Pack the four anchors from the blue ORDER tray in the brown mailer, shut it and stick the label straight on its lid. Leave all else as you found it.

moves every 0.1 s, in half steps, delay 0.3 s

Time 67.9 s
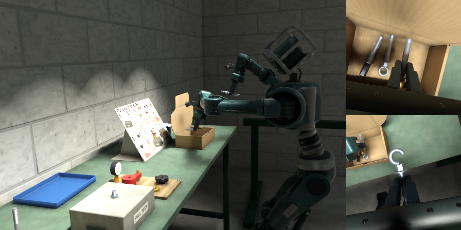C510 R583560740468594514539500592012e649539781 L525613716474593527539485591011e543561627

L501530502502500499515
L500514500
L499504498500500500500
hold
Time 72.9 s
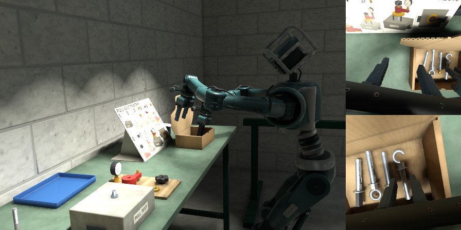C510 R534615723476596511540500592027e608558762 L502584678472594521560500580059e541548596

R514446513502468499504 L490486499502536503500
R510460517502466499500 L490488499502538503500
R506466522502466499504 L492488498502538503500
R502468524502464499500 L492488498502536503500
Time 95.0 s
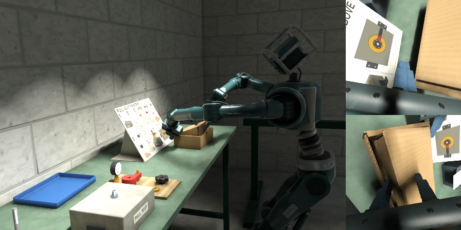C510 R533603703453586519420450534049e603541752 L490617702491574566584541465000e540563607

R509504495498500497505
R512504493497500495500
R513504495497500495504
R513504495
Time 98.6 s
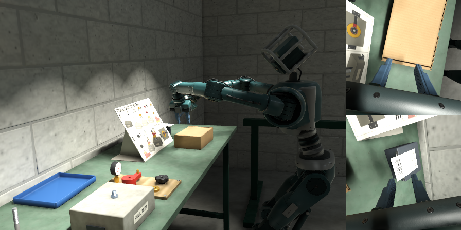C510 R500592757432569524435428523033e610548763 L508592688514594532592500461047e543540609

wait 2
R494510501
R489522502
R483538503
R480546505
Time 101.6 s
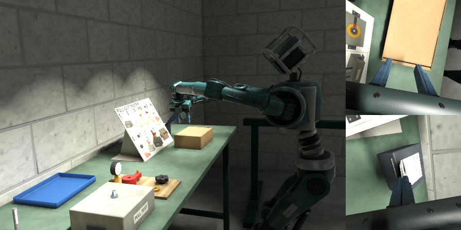C510 R488605760431568524435427522000e600559752 L508592688514594532592500461047e543540609

R503426498
R510422490
R520426479501502502500
R538450455503502505500
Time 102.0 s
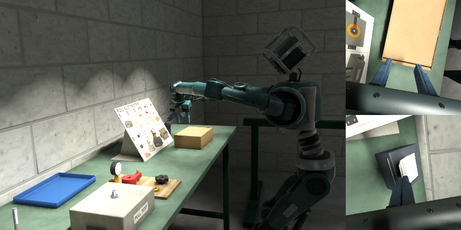C510 R488597760432569524435428523000e600554752 L508592689514594532592500461047e543540609

R556480433502502508500
R564500423503504510500
R567508420503504510500e528474521
R567510417503504510500
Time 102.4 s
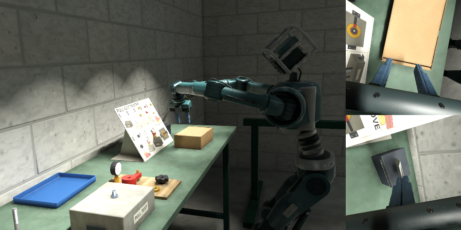C510 R492584755430567525437426522000e604546756 L508592689514594532592500461047e543540609

R568510419505504509500
R568512419505504509500
R567512420503504510500
R563510422503504510500
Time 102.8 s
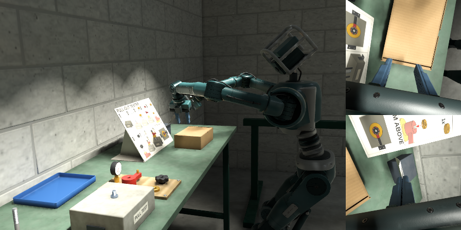C510 R509585735425560529444420522000e611541761 L508592688514594532592500461047e543540609

R556508428504504507500
R540506449503502505500
R524504470
R513502486
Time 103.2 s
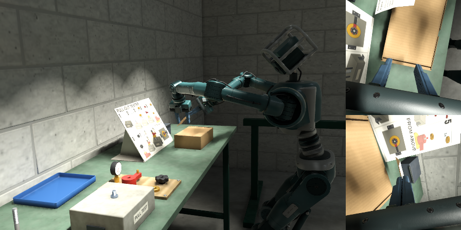C510 R524586718422553533451415521000e609540758 L508592689514594532592500461047e543540609

R503502494500502500500
hold
hold
R498508501 L504502511
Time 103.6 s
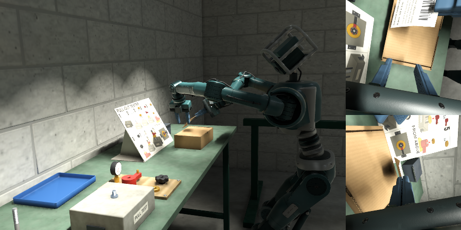C510 R529587712421551534453414520000e607540757 L508592689514594532592500461047e543540609

R498516501500498500500 L511502523
R498524501e498506501 L517504537
R503530501 L520506542
R508530498 L520510542
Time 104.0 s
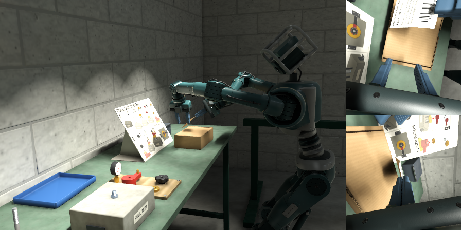C510 R528588711421551534453414520000e607541757 L509592690514594532592500461047e543540611

R513530495 L518512538
R517528493 L516512535
R517528493 L515514533
R514530492 L515518533500500500500
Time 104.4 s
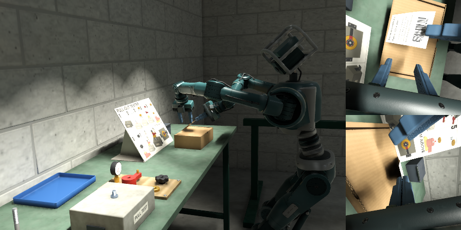C510 R530594711421551534453414520000e606543756 L513594699513594532592500461047e543541618

R513532495 L514520531
R510530497 L513522530
R507524496500498500500 L512524528
R505518497 L510526524
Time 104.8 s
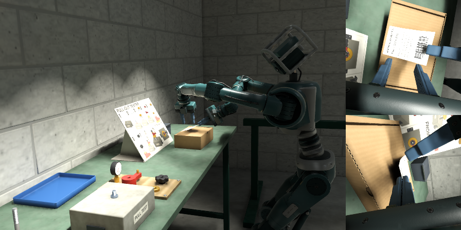C510 R533601710421551534453414520000e604547756 L516597707514594532592500461047e544543624

R503514498 L508530521
R502508499 L505532513
L504530507
L501526502
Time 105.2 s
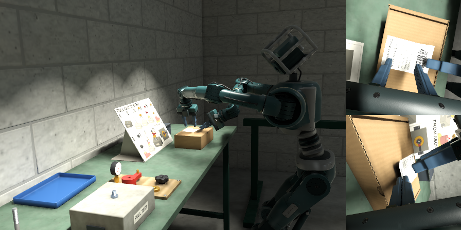C510 R534605709421551533453414520000e604550756 L518603712513594532592500461047e545546629

L501520502
L500514500
hold
hold
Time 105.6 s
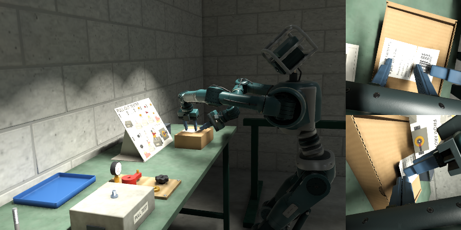C510 R534606709420550534454414520000e604550756 L519608714513594532592500461047e545549630

R500502500499500498510
hold
R497496499
R496494500499500498503
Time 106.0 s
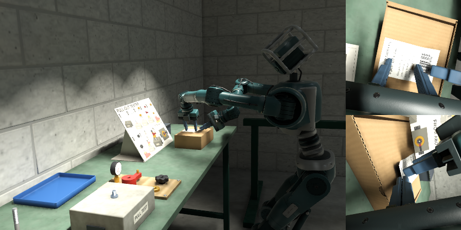C510 R534606709420550534454414520000e604550756 L519608714513594532592500461047e545549629

hold
R500496500
R508492498
R518486494500500500504
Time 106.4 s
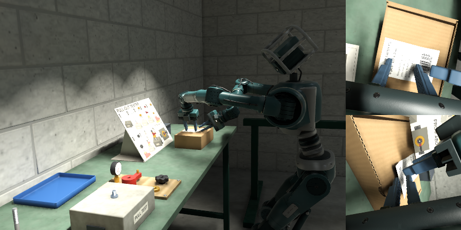C510 R534606709421551533453414521013e604550756 L519608714513594532592501461047e545549629

R537476492
R554466497501500497515e516470512 L500512500
R563456512499500494500e534460527 L500504500
R566450531496500489522 L504494500
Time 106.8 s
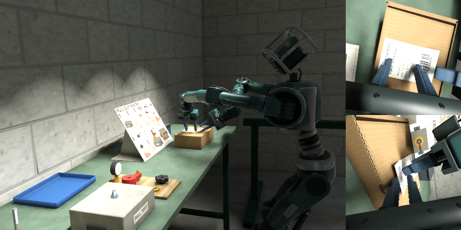C510 R536604708421551533453414520017e604549756 L519608714513594532592501461047e545549629

R565450543493502483500 L517484493e500476488
R560452548491502480522 L531476486e498466476
R556458548489500477500 L536492482e495478471
R551462551489500474519 L531514486e493496476
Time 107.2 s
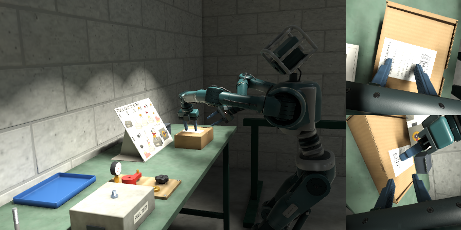C510 R551593712424557532448418522045e616539765 L520608714513594532592500461047e545546628

R545464550489500474500 L518522492
R541468543489500477508 L507520496
R530478531493500483500
R516488519496500489500
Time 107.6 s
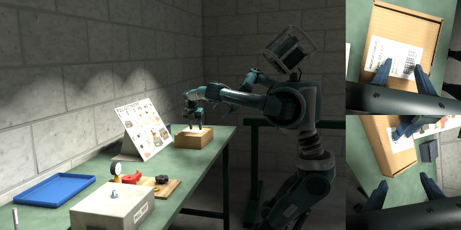C510 R563583723435571527434430528076e635535776 L527608711513594532592500461047e544544623

R506496510 L500506500
hold
hold
hold
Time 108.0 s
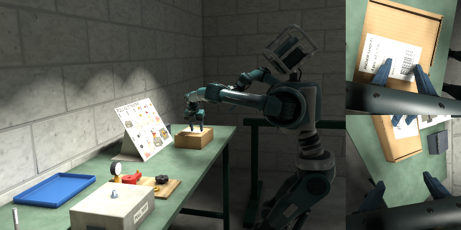C510 R569579729444580523427440531080e642535778 L527609710513594532592501461047e544544623

hold
hold
R497500502
hold
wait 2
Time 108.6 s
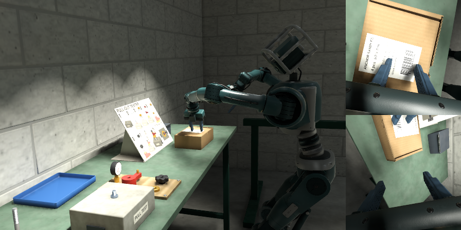C510 R569579729444580523427439531080e642535778 L527609710513594532592501461047e544544623

L500496500
L498482497
L497458490
L495440480502496499511
L491434461508492498500
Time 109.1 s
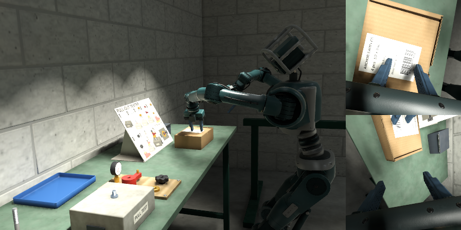C510 R569579730444580523427440531080e642535778 L527608710513594532592500461047e544544623

L488434444513490495520
L487436434515488494500
L489440433516486495511
L490448439516486495500e511482415
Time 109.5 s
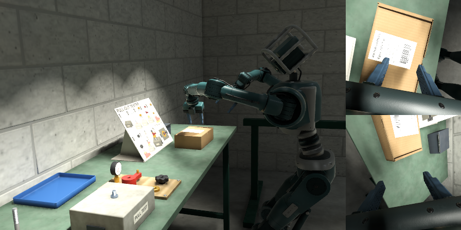C510 R569579730444580523427439531080e642535778 L525593702513592538594500466067e543538611

L490456448513490495500e512488433
L492468463507494496500e508498454
L497480479503496498500
L498492489502498499500
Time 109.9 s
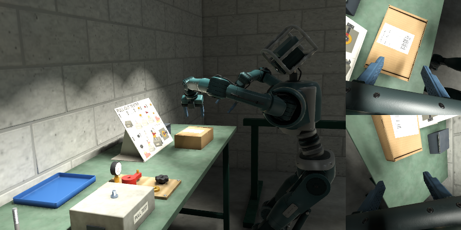C510 R569579730444580523427439531080e642535778 L523582688512586550597500475078e545535592

L498498497500500500503
L500502500500500500500
L501502502
hold
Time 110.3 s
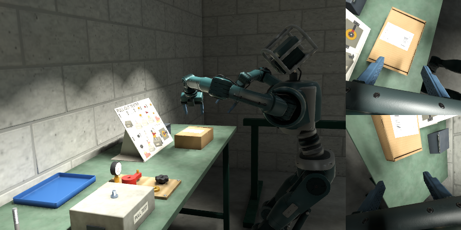C510 R569579730444580523427439531080e642535778 L522579685512585552597500477079e546535588

hold
hold
hold
hold
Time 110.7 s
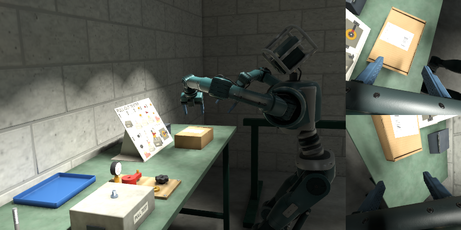C510 R569579730444580523427439531080e642535778 L522579686512585552597500477081e546535588

hold
hold
hold
hold
